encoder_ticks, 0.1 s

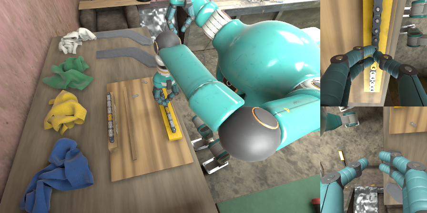R joints 154 94 -65 130 141 -110 91, 289 -232 229, 0 0 -100, 99 -17 0, 18, tips 0 -18 145, 12 17 146, -12 17 147. L joints 138 42 -79 103 -72 88 -97, 427 -32 67, -1 0 -100, -99 15 1, 0, tips 0 7 146, 12 -6 147, -12 -6 147. Torso joints 293. Base. Camera 601 334 550, -23 -57 -79, -93 38 1
3799,3118,1312,3523,3657,799,3079,18,0,-18,145,12,17,146,-12,17,147,3617,2520,1144,3224,1233,3053,945,0,0,7,146,12,-6,147,-12,-6,147,293,0,0,2048

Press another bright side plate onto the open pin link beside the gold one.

3799,3118,1312,3523,3657,799,3079,18,0,-18,145,12,17,146,-12,17,147,3616,2520,1144,3224,1233,3052,944,0,0,2,143,12,-2,145,-12,-1,145,293,0,0,2048
